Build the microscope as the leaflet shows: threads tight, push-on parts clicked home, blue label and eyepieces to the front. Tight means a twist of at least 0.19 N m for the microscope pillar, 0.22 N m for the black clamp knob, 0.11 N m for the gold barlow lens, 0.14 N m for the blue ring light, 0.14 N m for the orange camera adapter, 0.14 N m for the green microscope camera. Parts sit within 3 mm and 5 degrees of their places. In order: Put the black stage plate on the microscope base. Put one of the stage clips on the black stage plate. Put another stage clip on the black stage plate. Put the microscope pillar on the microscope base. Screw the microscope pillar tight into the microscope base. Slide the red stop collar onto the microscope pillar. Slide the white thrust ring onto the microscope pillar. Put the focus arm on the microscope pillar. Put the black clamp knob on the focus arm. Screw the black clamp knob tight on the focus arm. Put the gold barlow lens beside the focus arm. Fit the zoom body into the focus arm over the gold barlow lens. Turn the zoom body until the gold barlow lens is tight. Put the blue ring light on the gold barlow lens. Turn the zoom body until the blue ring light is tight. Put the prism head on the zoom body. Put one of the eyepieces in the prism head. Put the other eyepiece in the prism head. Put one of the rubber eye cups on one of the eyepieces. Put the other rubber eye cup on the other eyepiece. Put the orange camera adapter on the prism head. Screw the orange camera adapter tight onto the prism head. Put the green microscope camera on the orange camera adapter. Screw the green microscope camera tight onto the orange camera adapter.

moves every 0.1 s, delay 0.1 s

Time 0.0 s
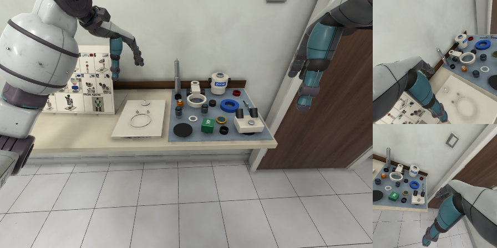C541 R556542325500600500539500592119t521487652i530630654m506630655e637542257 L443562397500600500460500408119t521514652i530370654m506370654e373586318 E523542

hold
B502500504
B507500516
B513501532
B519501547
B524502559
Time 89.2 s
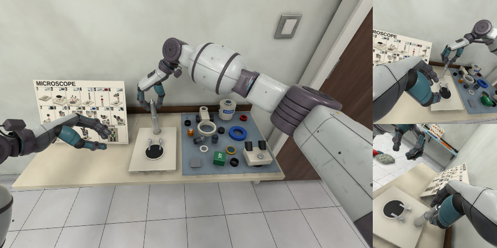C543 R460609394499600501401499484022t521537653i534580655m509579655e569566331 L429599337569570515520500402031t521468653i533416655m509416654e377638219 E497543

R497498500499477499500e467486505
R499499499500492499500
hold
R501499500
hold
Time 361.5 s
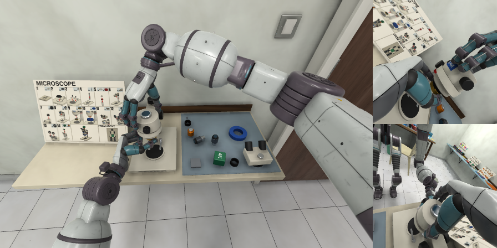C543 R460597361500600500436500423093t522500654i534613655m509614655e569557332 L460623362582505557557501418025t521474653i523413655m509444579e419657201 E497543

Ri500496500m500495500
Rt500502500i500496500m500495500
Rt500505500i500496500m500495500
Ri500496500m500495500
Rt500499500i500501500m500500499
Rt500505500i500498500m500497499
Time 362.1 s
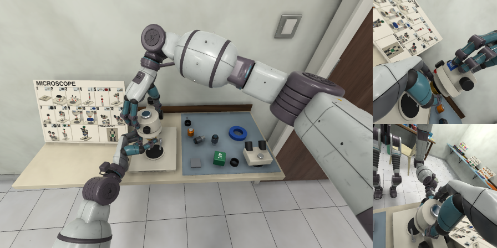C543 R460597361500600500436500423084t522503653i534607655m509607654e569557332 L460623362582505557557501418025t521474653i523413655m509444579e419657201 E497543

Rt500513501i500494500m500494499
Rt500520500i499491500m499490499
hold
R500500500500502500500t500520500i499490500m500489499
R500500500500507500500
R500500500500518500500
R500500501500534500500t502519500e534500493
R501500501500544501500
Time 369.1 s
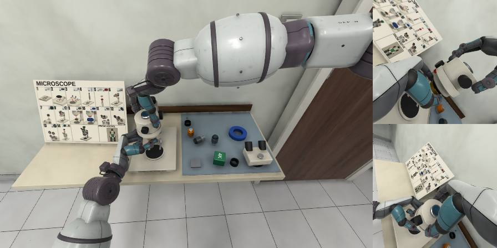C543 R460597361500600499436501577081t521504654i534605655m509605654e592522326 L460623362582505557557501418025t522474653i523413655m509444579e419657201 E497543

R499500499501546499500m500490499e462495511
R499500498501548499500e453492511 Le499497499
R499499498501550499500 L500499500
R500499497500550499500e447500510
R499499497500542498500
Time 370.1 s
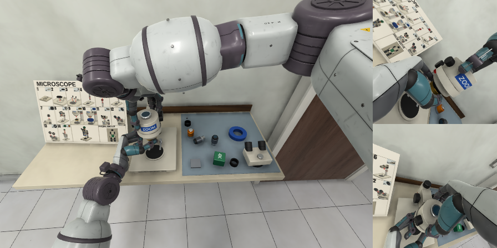C543 R460598361500600501547499588080t520505654i534606655m509606655e561522333 L460623362582505556556501417025t522474653i522413654m509444579e418657201 E497543

R499500498499500500500
Rt503516500i499490499 Le491500501
Re499497500 Lt502482497i503518496e476496502
Le470493503
R499499498 Le470491504
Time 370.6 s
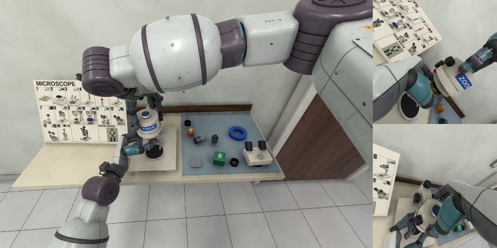C543 R460597361500600501547499588080t520505654i534605654m509606655e560521332 L460623362582505556556501417025t522474653i523413655m509444579e413656201 E497543

Le472491504
Le475490505
L500500500e476490505
Le478490505
Le479491505
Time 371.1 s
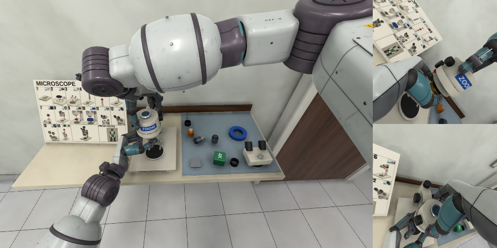C543 R461597361500600501547499588080t521505654i534605654m509606655e560521332 L460623362583505556556501417025t522474653i523413655m509444579e398650204 E497543

Le480491506
L500499500e481490506
Le482490506
L500500500500499500500e482490507
Le482489507
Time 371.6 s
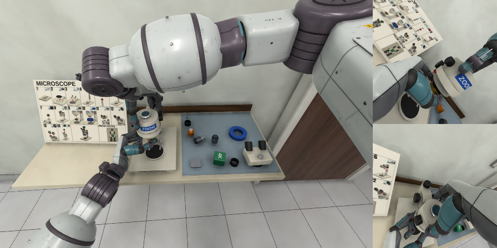C543 R461597361500600501547499588080t521505654i534605654m509606655e560521332 L460623362582504556556501417025t522474653i523413655m509444579e386645207 E497543

Le482489508
L500499500e483489508
Le483488508
L501499500500497500500e495496504
L502500499500491500500e521514493
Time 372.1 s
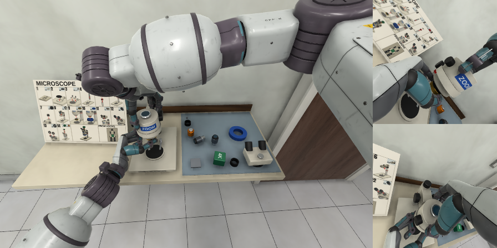C543 R461597361500600501547499588080t521505654i534605654m509606655e560521332 L460623362582505557557501418025t522474653i523413655m509444579e376638210 E497543

Rt503516500 L502500498500486500500
L503499497500484500500
L504500497500483500500
L503500498500483500500e567528484
L503499498500483500500
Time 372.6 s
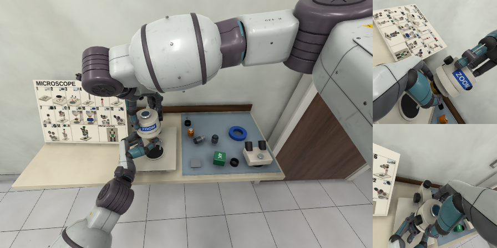C543 R461597361500600501547499588080t521505654i534605654m509606655e560521332 L460623361565505576576501435025t522474653i523413655m509444579e396650204 E497543

L503500498500483500500e568520489
L504500498500483500500e558514494
L503500498500483500500e547510499
L502500497500486500500e532506502
L501499498501491500500t502485497i502519495e513502503
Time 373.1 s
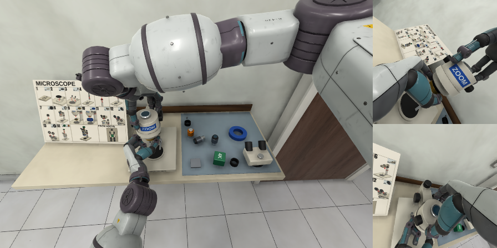C543 R460597361500600500547500588080t521505653i534605654m509606655e560521332 L460623361542505591591501458023t522472653i523412655m509444579e424658200 E497543

L500499498
L499499498500498500500
hold
hold
Rt504516501 L500500498500495500500e507502502
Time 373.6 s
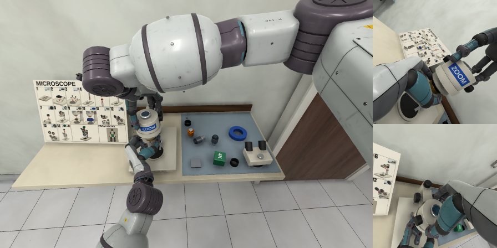C543 R460598361500600500547500589080t521505653i534605654m509606655e561521332 L460623361537505593593501463023t522472653i522412655m509444579e427659201 E497543

L500499498500492500500t502484497i503521495e512503504
L501499498500491500500e515502505
L501499498500492500500e512502505
L501499497500494500500e504501505
Lt502484497e497500504
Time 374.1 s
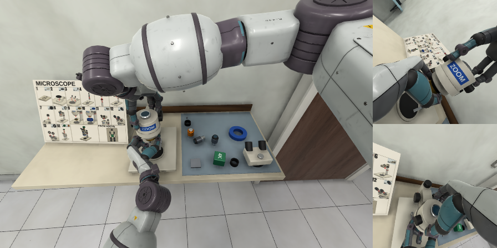C543 R460597361499600500547501588080t522504654i534605654m509605655e561521332 L461623362527504596596501473022t522471653i522414655m509444579e430659204 E497543

L499499496500498500500
hold
hold
Lt501488497i502515496
Lt500496499i500505499
Lt500501500i500499500
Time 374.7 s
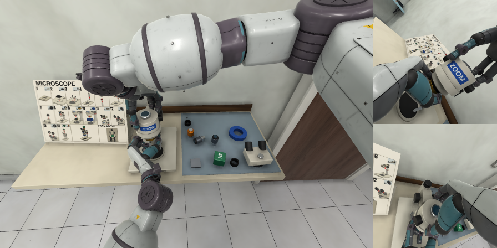C543 R460597361499600500547501588080t522504654i534605654m509605655e561521332 L461623362525504597597501475022t522471653i522414655m509444579e429659205 E497543

hold
Lt500501500
L500500498i500501500
Lt501502500i500499500
Lt500506500i499494499m500501504
Lt500509500i499492499m500500507
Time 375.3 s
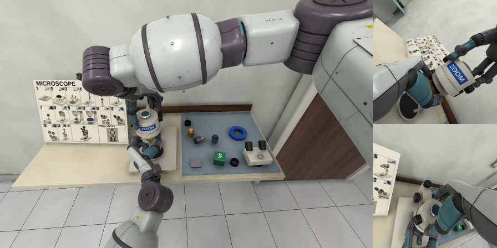C543 R460597361500600500547500588080t523505654i534605654m509605655e561521332 L460623362525504597597501475027t522474653i522410655m509444579e430659205 E497543

Rt501516500i498490500m500490498 Lt499505500i499494499m500500507
Lt499501500i500499500m500500507
Lm500501506
Lm500501505
Rt500516500 L500500499t500499500
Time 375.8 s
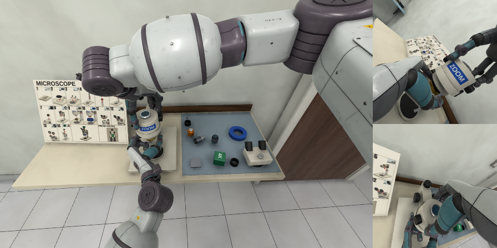C543 R460597361500600500547500588080t523505654i534606654m509605655e561521332 L460623361525504597597501475035t521481653i521404654m509445590e430659205 E497543

L499500498
L498501497m500500501
L498501497
L499501498
Rt499516500i499490500
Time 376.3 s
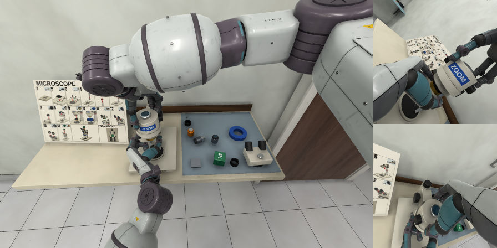C543 R460597361500600500547500588080t523505654i534606654m509605655e561521332 L460623361525504597597501475034t521480653i521404654m509446593e429659204 E497543

L500500499
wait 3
L500499500t500497500i500503500
Lt500495500i500505500
hold
Lt500496500i500505500
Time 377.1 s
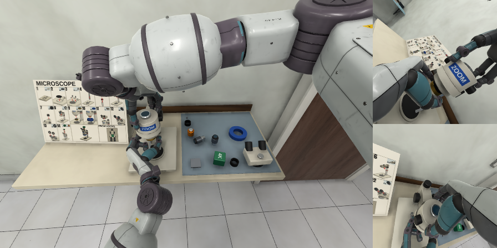C543 R460597361500600500547500588080t522505654i534606655m509605655e560521332 L460623360525504597597501475031t521478653i521407655m509446593e429659204 E497543

Lt500502500i500505500
Lt500502500
Lt500498500i500502500
Lt501489499i501509499m500500497
Lt501482497i502515496m500501496
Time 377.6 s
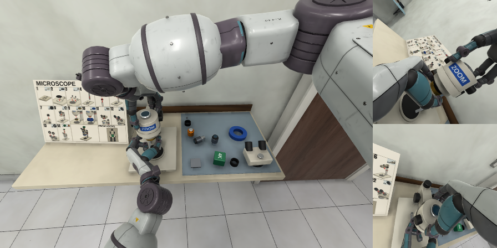C543 R460597361500600500547500588080t522505654i534606655m509605655e560521332 L460623360525504597597501475028t521477653i522411655m509446593e429659204 E497543

R500499498500504500500 Lt502481497i503518496m500501496
R500499498500508500500 Lt502480496i503519495m500500496
R500499498499508499500 Lm500500496
R499499498499508499500 Lt501481496m500500496
R500499497500506500500 Lm500500496
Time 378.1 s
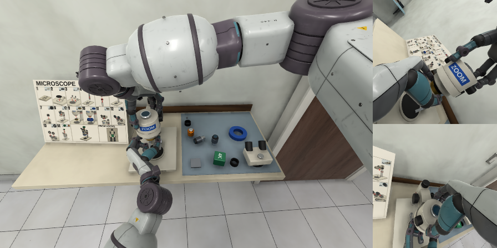C543 R461597361500600500554500584080t519505654i534605655m510606654e559522333 L460623360525504597597501475024t521474653i523413655m509446586e429659204 E497543

R500499497500503500500
Rt505516501 Lm500500496
hold
hold
Rt502508500i499495500m500494499 Lt501491498i501510498m500499500
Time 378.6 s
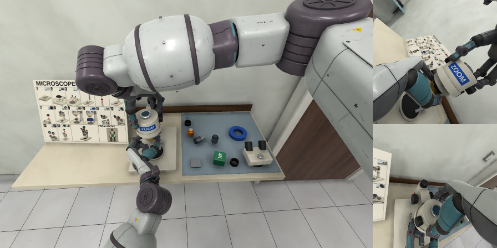C543 R460597361500600501558500582080t519505654i535605655m510606654e557522333 L460623360526504597597501474024t521474653i523412655m509446580e429659204 E497543

Rt499500500i500499500m500499500 Lt499500500i500501500m500500502
Rt500499500i500501500m500501500 Lt500501500i500499500
R500499498
Rt500499500i499500500 L500499499t501500500i500499500
Ri499500500m500501500 Lt500501500
Rt500495500i499504500m500505500 Lt500505500i499495500
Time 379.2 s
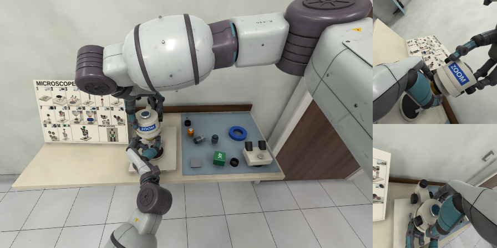C543 R460597361500600500558500581084t518503654i535608655m510609655e557522333 L460623360525504597597501475027t521476653i522410655m509446582e429659204 E497543

Rt501491500i499512500m499513500 Lt500509500i499490500m500500505
Rt502490500i499516500m499513500 Lt500510500i499489500m500500508
Rt502494500i499509500m499507500 Lt501506500m500500508
Rt502499500i500501500 Lm500499505
Rt501502500 Lm500499503
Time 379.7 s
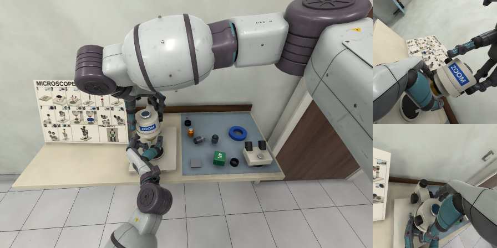C543 R460597361500600500559500581111t520492653i534624655m509622655e557522333 L460623360525504597597501475042t521486653i521399655m509447589e429659204 E497543

Rt501503500
hold
hold
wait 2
R500499500
R500491500e499485497 L499500499
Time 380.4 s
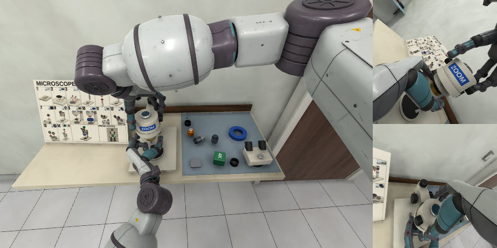C543 R460597361500600500559500581106t521495654i534622655m509622655e557522333 L460623360525504597597501475044t522487653i521398655m509446592e429659204 E497543

R500476500e498467494 Le496499500
R508467502500498500500e509465492 L498499493
R522470506500495500500e527475492 L496499482
R538479511499492500500 L495500475
R548485514500489500500 L495498474
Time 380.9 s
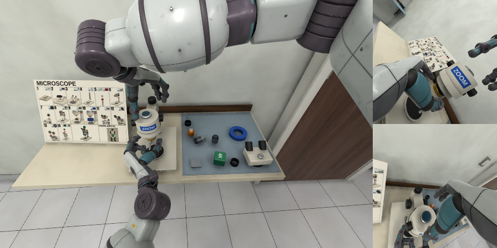C543 R467585363500600500554500584106t521495654i534622655m509622655e562510330 L459623355525505597597501475044t522487653i521398655m509446592e428659201 E497543

R553491516500487500500e563496486 L496499480e492496480
R554494516500487500500e564498482 L497499490
R553495517499487500500
R553496517499487500500
R554498517500487501500
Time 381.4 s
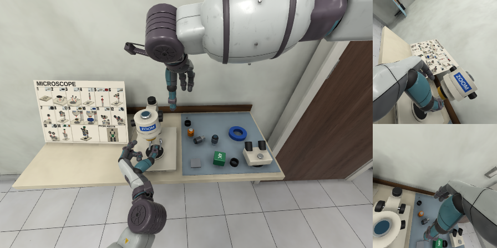C543 R495581371501600500533500595106t521495654i534622655m509622655e594509322 L457622348525504597597501475044t522487653i521398655m509446592e424657192 E497543

R555499516500487501500
R555502516500487500500
R553507516500487500500e549516469
R551515516500487500500e546517468
R548522515500486501500e539519470
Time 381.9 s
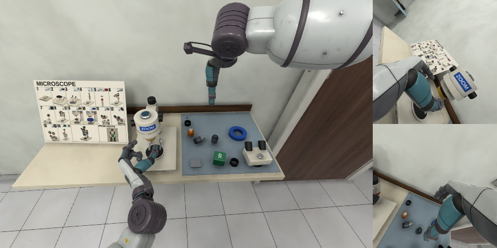C543 R523582380501600500508500600106t521495654i534622655m509622655e624517307 L457622348525504597597501475044t522487653i521398655m509446592e424657192 E497543

R544531513500486501500e534520472
R540538512500486500500
R535543511501486500500
R531546510501487501500
R529549509500487501500e514520486
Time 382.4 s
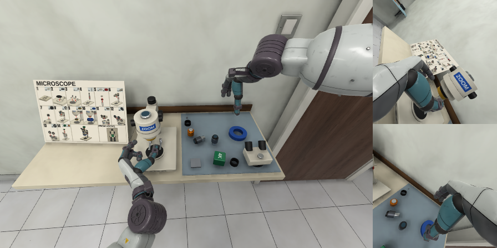C543 R545601387501600500481500598106t521495654i534622655m509622655e641528293 L457622348525504597597501475044t522487653i521398655m509446592e424657192 E497543

R528548509500487501500e510515489
R528548509500488500500
R529548509500488500500
R524548507500489501500
R515544506501493501500e499515502
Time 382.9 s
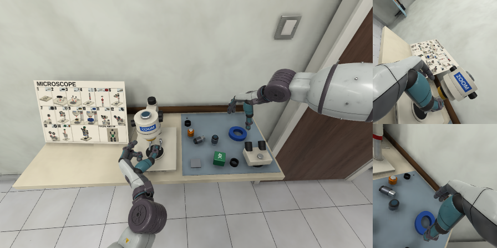C543 R560627391501600500458501591106t521495654i534622655m509622655e646538288 L457623348525504597597501475044t522487653i521398655m509446592e424657192 E497543

R507533503501497500500
R502516501500499500500
hold
R500500499
hold
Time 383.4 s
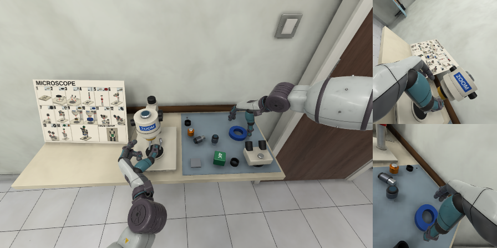C543 R563637392500600500454500589106t521495654i534622655m509622655e646542288 L457622348525504597597501475044t522487653i521398655m509446592e424657192 E497543

hold
hold
R500510499
R500520497
R500524498
R500521500
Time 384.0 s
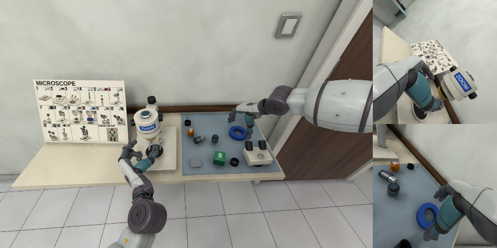C543 R563641392500600500454500589106t521495654i534622655m509622655e646544289 L457622348525504597597501475044t522487653i521398655m509446592e424657192 E497543

R500515500
R500508500
R500503500
hold
R500501500
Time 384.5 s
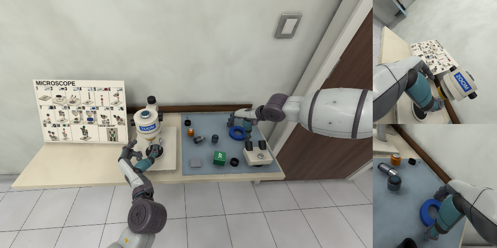C543 R563648391500600500454500589106t521495654i534622655m509622655e645547290 L457622348525504597597501475044t522487653i521398655m509446592e424657192 E497543

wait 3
Rt500502500i500498500m500497500
Rt500504500i500496500m500495500
hold
Rt500503500i500497500m500495500
Rt500503500i500497500m500495500
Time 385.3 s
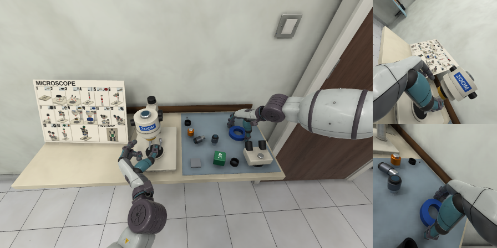C543 R563649391500600500454500589098t521499654i534618655m509618655e645548290 L457622348525504597597501475044t522487653i521398655m509446592e424657192 E497543

Rt500503500i500497500m500495500
Rt500503500i500497500m500495500
Rt500503500i500497500m500495500
Ri500497500m500495500
Rt500503500i500497500m500501500
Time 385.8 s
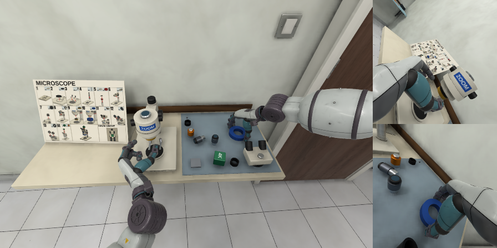C543 R563649391500600500454500589088t522503654i534613655m509610655e645548290 L457622348525504597597501475044t522487653i521398655m509446592e424657192 E497543

Rt500498500i500496500
hold
Rt500499500i500501500
R500499500t500506500i500499500m500497500
R500497500t500512500i500496500m500494499e500495500
R500494500t500516500i499493500m500492499
R500485500
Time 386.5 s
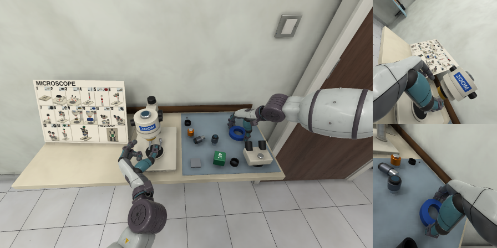C543 R563648392500600500454500589083t521506654i534610655m509609654e645547290 L457622348525504597597501475044t522487653i521398655m509446592e424658192 E497543

R500475499t501515500i499492500m500491499 L500501500
R500474500
R500486500
R499496500
hold
